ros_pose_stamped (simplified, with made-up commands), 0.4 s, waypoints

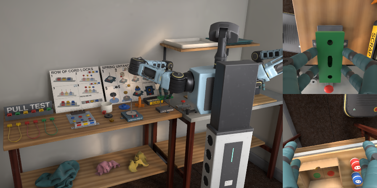R 259 -398 968, 0 0 -100, 0 100 0, 112, tips 19 -66 131, 19 66 131, -19 66 131, -19 -66 131. L 457 155 886, 0 0 -100, 99 16 0, 38, tips 18 27 130, 19 -27 130, -19 -27 130, -19 27 130. Base. Camera -1243 782 1540, 91 -24 -33, -25 -97 1
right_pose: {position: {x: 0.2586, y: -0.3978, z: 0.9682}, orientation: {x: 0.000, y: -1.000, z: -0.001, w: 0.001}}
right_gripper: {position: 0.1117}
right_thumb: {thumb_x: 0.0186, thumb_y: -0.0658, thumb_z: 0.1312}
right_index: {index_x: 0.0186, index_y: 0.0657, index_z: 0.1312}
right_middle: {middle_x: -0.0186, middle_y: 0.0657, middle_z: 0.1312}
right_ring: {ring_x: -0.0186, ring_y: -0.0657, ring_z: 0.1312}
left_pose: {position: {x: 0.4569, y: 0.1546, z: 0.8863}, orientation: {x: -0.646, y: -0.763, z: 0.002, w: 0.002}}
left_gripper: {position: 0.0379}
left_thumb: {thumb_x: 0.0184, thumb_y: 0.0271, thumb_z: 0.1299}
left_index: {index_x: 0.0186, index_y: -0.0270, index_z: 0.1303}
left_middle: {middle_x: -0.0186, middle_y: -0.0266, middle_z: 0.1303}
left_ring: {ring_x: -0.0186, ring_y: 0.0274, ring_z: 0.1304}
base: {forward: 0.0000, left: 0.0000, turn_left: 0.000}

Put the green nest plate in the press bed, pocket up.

right_pose: {position: {x: 0.2585, y: -0.3980, z: 0.9681}, orientation: {x: 0.000, y: -1.000, z: -0.001, w: 0.002}}
left_pose: {position: {x: 0.4574, y: 0.1548, z: 0.8649}, orientation: {x: -0.646, y: -0.763, z: 0.000, w: -0.001}}
left_gripper: {position: 0.0230}
left_thumb: {thumb_x: 0.0184, thumb_y: 0.0094, thumb_z: 0.1248}
left_index: {index_x: 0.0186, index_y: -0.0003, index_z: 0.1203}
left_middle: {middle_x: -0.0186, middle_y: 0.0007, middle_z: 0.1201}
left_ring: {ring_x: -0.0186, ring_y: -0.0002, ring_z: 0.1203}
base: {forward: 0.0000, left: 0.0001, turn_left: 0.000}
